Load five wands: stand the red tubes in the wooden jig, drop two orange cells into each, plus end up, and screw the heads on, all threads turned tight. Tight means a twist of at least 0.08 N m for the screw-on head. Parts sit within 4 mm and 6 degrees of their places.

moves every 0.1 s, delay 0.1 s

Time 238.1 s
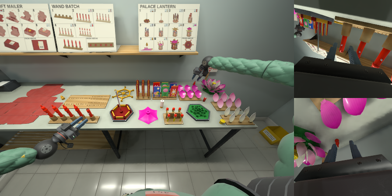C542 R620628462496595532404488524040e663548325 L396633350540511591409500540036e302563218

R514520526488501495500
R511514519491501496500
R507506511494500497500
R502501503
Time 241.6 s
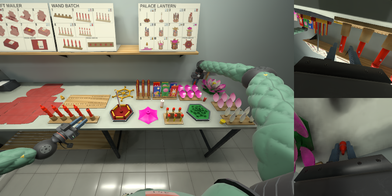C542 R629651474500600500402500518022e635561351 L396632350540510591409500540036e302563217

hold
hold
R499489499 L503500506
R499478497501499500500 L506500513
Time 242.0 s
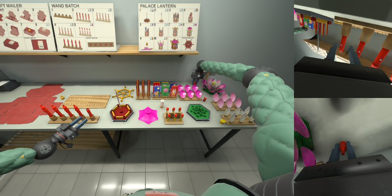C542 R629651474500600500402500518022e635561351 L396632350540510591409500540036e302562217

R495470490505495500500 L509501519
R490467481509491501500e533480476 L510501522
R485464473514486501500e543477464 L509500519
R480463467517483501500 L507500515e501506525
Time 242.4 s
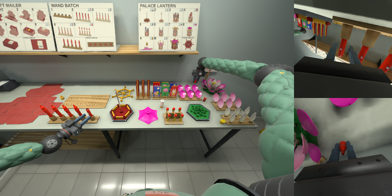C542 R627640470500600507401499511022e645554344 L399633357540510591409500541036e302566225

R475464461517481500500 L504500508
R470463458517478498500 L502499504
R463469456514476495500
R457475455509475492500
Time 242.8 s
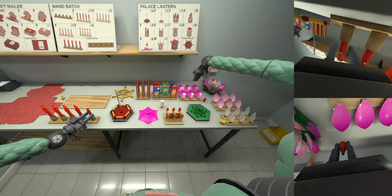C542 R616625455496595531401502483022e665547322 L401634362540510591409500541036e302568231

R452481455505474490500 L499499500
R450484456502474489500e502493496
R447486459500473488500e495490506
R443486463499470487500e489490515
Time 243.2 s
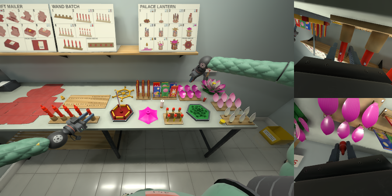C542 R597617437496592539416517449022e671545313 L401634363540510591409500540036e302568232

R439486468499467486500e483489523
R437486473499465486500e477484529
R438486477498465486500
R437484478498465486500
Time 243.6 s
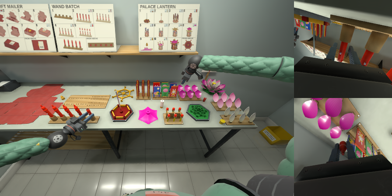C542 R572611424497593536452531418022e666539320 L401634363540510591409500540036e303568232

R437485478498465487500e464483537
R436485477498463487500e461480537
R436484478498463488500e459480536
R438485478498464488500e457482535
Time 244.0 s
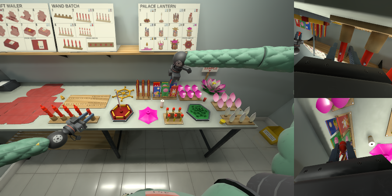C542 R544605415498595532507532406022e653531334 L401634362540510591409500540036e303568231

R439486478498465489500e453482534
R437485478498464489500e450480533
R439485479498464489500e448483531
R437484478498463490500e445485530
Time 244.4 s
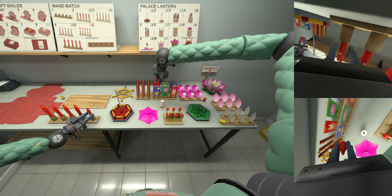C542 R518599406498596528559523423022e635522347 L401634362540510591409500540036e303568231

R439485478498463490500e444487527
R438485478498463490500e442486525
R439485479498464491500e441491523
R437484478498463492500e439490520
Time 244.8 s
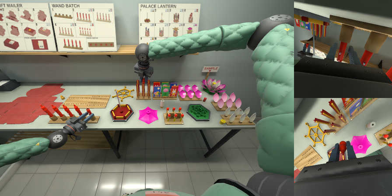C542 R491593397500597524593509465022e613515358 L401634362540510591409500540036e303568231

R439485478497463492500e439493517
R438485478497462492500e436497516
R438490477497463493500e436501514
R439497476497464494500e436505512
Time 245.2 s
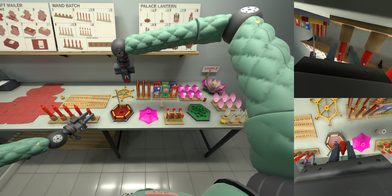C542 R464587389500598520598496520022e588510365 L402634362540510591409500540036e304568231

R441507474496466495500e437513511
R442517472495467495500e436522511
R445524472495470496500e439528509
R447527473495471497500e441530506
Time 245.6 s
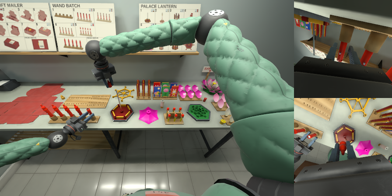C542 R438591378501599513575491566022e562514370 L402634362540510591409500540036e304568231

R446529472494470498500e439532503
R446529471494471499500e440533500
R452526474495474500500e447533498
R460522478496478500500e454530496
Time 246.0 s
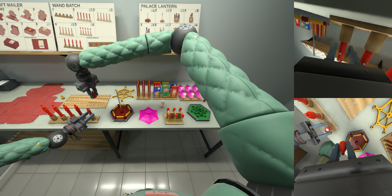C542 R414603367501600505539495592022e539525371 L402634362540510591409500540036e304568231

R474520485497485500500e468527497
R489519492498493501500e482522499
R498512498
R501505500
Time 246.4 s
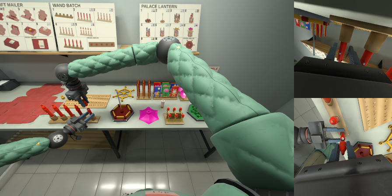C542 R402613361501600500517500599022e527534370 L403634362540510591409500540036e305568232

hold
hold
hold
hold
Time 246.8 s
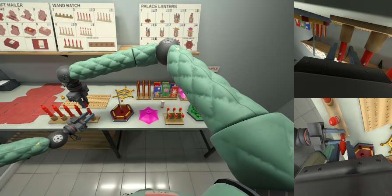C542 R402615361500600500517500599022e526535370 L402634362540510591409500540036e304568231

hold
R503498500 L502498500
hold
hold
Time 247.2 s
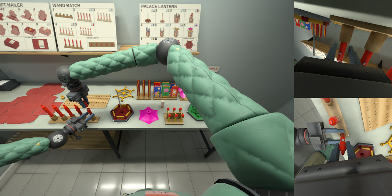C542 R402615361500600500517500598022e526535370 L403634362540510591409500540036e305568232

hold
L501498499500500500464
hold
L502498499
hold
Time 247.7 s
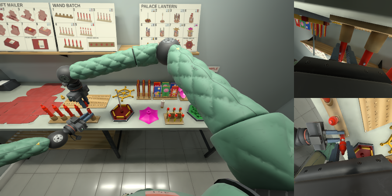C542 R402615361500600500517500598022e527535371 L403634362540510591409500540019e305568232

hold
hold
R501505499501499500506
R501512499501498500500
R501514499500498500500
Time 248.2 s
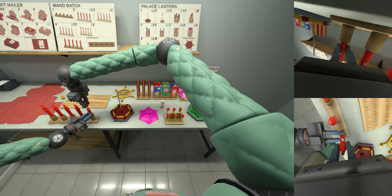C542 R402615361500600500517500599022e526536371 L403634362540510591409500540018e305568232

R501512499500498500500
R501509499
R501507499
R501503499
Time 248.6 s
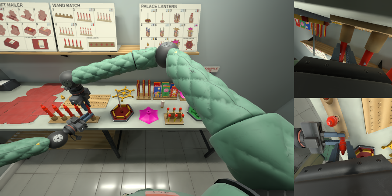C542 R402621361500600500514500599023e526539371 L403634362540510591409500540018e305568232

R501503499500504500500e495504499
R501503499500523500500e493500498
R501503499500544500500
R501503499500555500500e493501498
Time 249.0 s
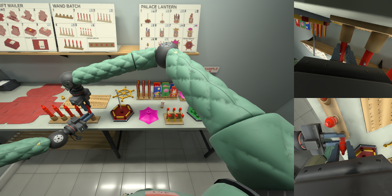C542 R402622361500600500527500596022e525539371 L403634362540511591409500540018e304568232

R501503499500556500500
R501503499501556500500e491496497
R501502499501557500500
R501502499500557500500e491496497
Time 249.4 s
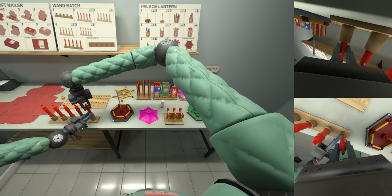C542 R402622361501600500588500547022e524536370 L402634362540511591409500540018e304568232

R501502499500557500500
R501502499500557500500e492496497
R501502499501556500500
R500502499501556500500e491494496
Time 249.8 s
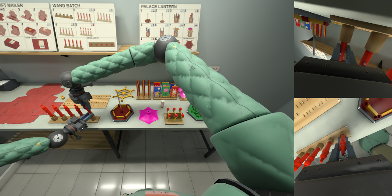C542 R402622361501600499594499466022e523532369 L403634363540511591409500540018e304568232

R500502499500556500500
R501502499500556501500e491493496
R501502499501557501500
R501502499501557500500e490492495
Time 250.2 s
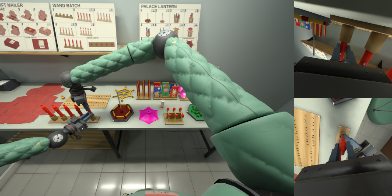C542 R402622361500600499539499408022e522526368 L402634362540511591409501540018e304568232

R501502499500556500500e490493495
R501502499500556500500e490493495
R501502499500556500500e489491494
R501502499500557500500
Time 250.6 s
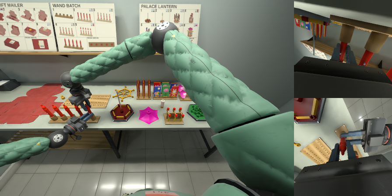C542 R402622361500600499459500409022e520520366 L403634363540511591409500540018e304568232

R501502499500557500500e487489492
R501502499501556501500
R501502499501557500500e485487490
R501502499500559500500e484485488
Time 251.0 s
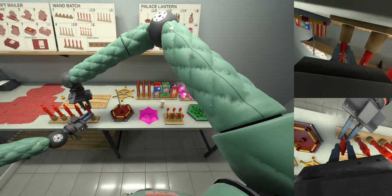C542 R402622361500600500405500469022e517512362 L402634363540511591409501540018e304568232

R501501499500559500500
R502501499501559500500e482484486
R502501499501559500500
R501501499501556500500e479485484
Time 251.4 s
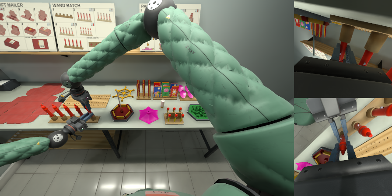C542 R402622361500600500415500552022e512503357 L403634363540511591409500540018e305568232

R501501499501536500500
hold
R502501500500503501500
hold
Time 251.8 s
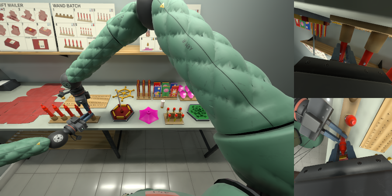C542 R402623361501600500453500588022e508497352 L403634363540510591409500540018e305568232

R501501500500500500511
R501501499501500500500
hold
hold
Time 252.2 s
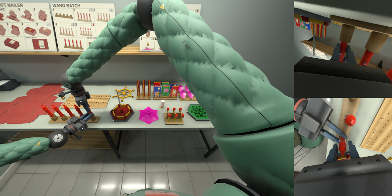C542 R402623361500600500453500588033e508497352 L403634362540511591409500541018e305568232

R501497499500496500500
R501498499500476500500e502517509
R501498499500454500500
R501498499500444500500e510530518
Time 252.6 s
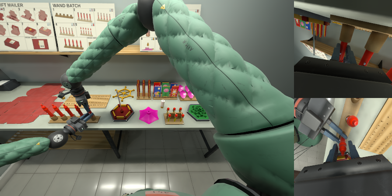C542 R402623361500600500441500580033e509498354 L403634362540510591409500540018e305568232

R501498500500442500500e508530516
R501498499500442500500e507529514
R501498498500441500500
R501498499500442500500e505528512
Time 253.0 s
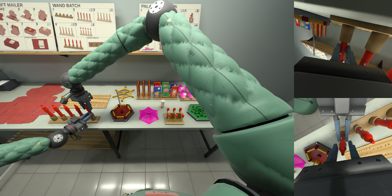C542 R402623361500600500400500509033e515508360 L403634362540510591409500541018e305568232

R501499499500444500500
R501499499500445500500e502524508
R501499499500445500500
R501498499500444500500e501525507
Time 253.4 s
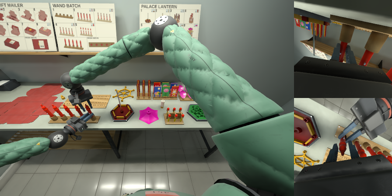C542 R402623361500600500427500431033e519517364 L403634362540510591409500541018e305568232

R501498499500444500500e500523506
R501499499500444500500e500521505
R501499499500444500500e499520504
R502499499500445500500
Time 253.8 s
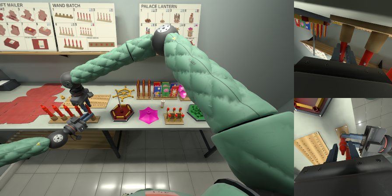C542 R402623361500600500502500400033e521524367 L403634362540510591409500540018e305568232

R501498499500444500500e498518503
R501499499500443500500
R501498499500444500500e497516502
R501499499500444501500
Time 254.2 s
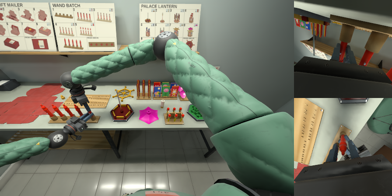C542 R402623361501600499574499433033e523530369 L403634362540510591409500541018e305568232

R501498499500443500500e499516502
R501499499500443500500e497514501
R501498499500443500500
R502499499500444500500e497514501
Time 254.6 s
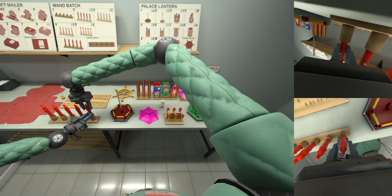C542 R402622361501600500599500510033e524534370 L403634362540510591409500540018e305568232

R501498499500445501500
R501498499500444501500e498513501
R501499499500445500500e496511500
R501499500500447500497
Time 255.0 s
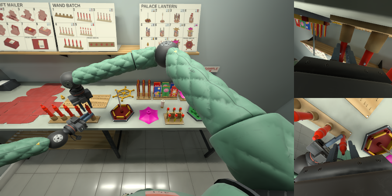C542 R402622361500600500561500579033e525538371 L403634362540510591409500541018e305568232

R501499499500468500500
R501498499500487501500
R501497499500498501497
R502498500500500500500
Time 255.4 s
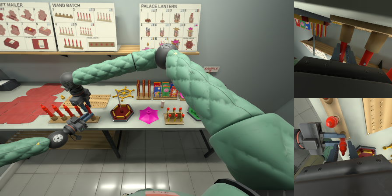C542 R402623361500600500514500599030e526541371 L403634362540510591409500541018e305568232

R501499499501500500497
R501499499
R501498499500500500497
hold
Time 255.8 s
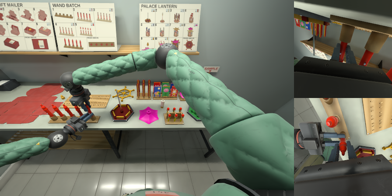C542 R402623361500600501514499599024e526541371 L403634362540510591409500540018e305568232

R501498499500500500497
hold
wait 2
R501498499500523500500e493499498
R501499499500546500500
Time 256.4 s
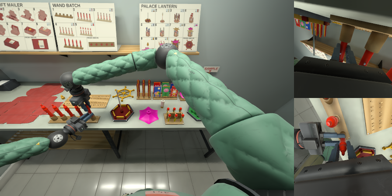C542 R402623361500600500514500599023e526541371 L403634362540510591409500540018e305568232

R501498499500556500500e494498498
R501499499500557500500e494497498
R501499499500556500500e492494497
R501499499500555500500
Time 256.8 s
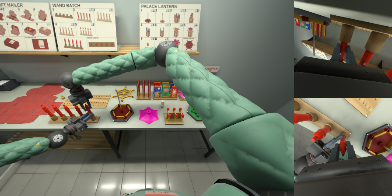C542 R402623361500600500578500563023e525538370 L403634362540510591409500541018e305568232

R501498499500555500500e492496497
R501498499500556500497
R501499499501556500500e492496497
R501499499501556500500e492495497
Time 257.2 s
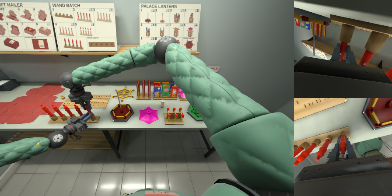C542 R402623361500600499599500486023e524533370 L403634362540510591409500541018e305568232

R501499499500556500497e490493496
R501499499500556500500
R501499499500555500500e491494496
R501499499500556500500
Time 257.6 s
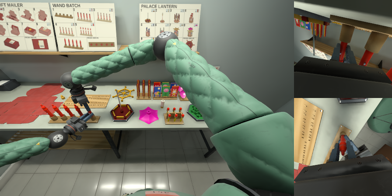C542 R402623361500600500557499418022e523529368 L403634362540510591409500540018e305568232

R501499499500557500500e492493496
R501499499501557500500
R501499499501556500500e490490494
R501499499500555501500e489490494
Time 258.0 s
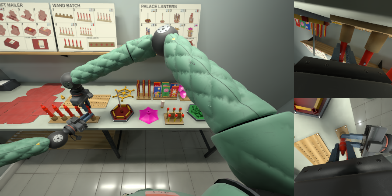C542 R402623361501600500477500403022e521523367 L403634362540510591409500541018e305568232

R501499499500555501500
R501498500500557500500e488489493
R501498500500556500500
R501498500501557500500e486486490
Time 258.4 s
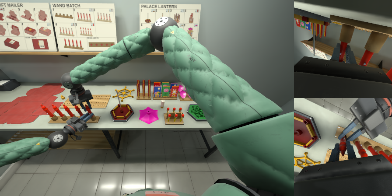C542 R402623361500600499413500451022e518516364 L403634362541510591409500541018e305568232

R501498499501558500500e484484488
R501498499500560500500e483483487
R501498499500560501500
R501498499500560501500e482484486
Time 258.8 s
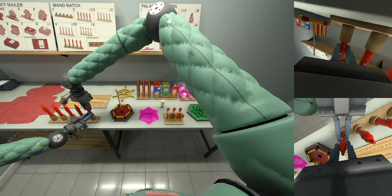C542 R402623361500600500405500532023e514507359 L403634362541510591409500541018e305568232

R501498499500555500500
R501498500501535500500
R501498500501513500500
hold
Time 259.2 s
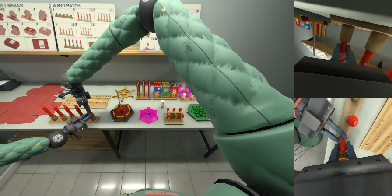C542 R402623361500600500451500587023e509499353 L403634362540510591409501541018e305568232

hold
R501498499500500501518 L502498499500500501518
hold
hold
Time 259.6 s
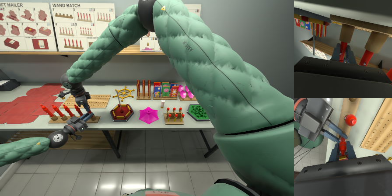C542 R402623361500600500453500588022e509498353 L403634362540511591409500541018e305568232

hold
R501494499 L499498495
R501487499 L496497489
R502474498 L493495477500500500514
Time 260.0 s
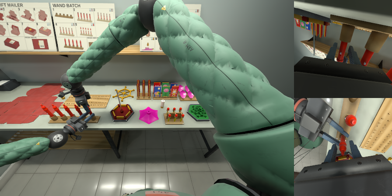C542 R402623361500600500453500588040e509498353 L403634362540511591409500541036e305568231

R504459497e506486495 L490494463
R509449492500500500510e511477492 L495492454
R517448482e517473492 L506489453
R524451478e522473492 L513489460
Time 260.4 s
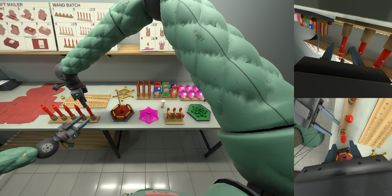C542 R404607359500600500453499588040e515489350 L399632348540511591409500540050e304562217

R525455477e522474491 L512492472
R521464481 L508495485
R515474486 L503497494
R509486492 L501499498
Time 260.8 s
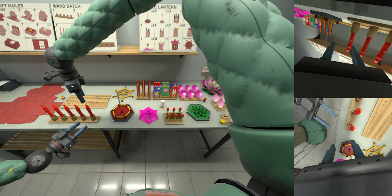C542 R412589351499600501453499588050e525475346 L402629336540511591409500540050e304559209

R504494496
hold
hold
hold
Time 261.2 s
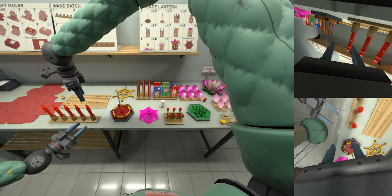C542 R414586349500600500453500588050e528473345 L403629335540511591409500541050e305559209

hold
hold
R501498499
hold
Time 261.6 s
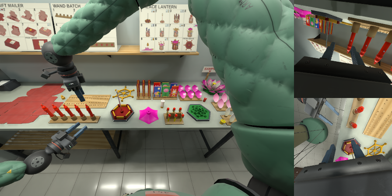C542 R414586349500600500453500588050e528473345 L403629335540511591409500541050e304559209

hold
hold
hold
hold
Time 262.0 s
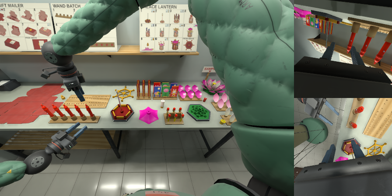C542 R414586349500600500453500588050e528473345 L403629335540511591409500541050e304559209

done
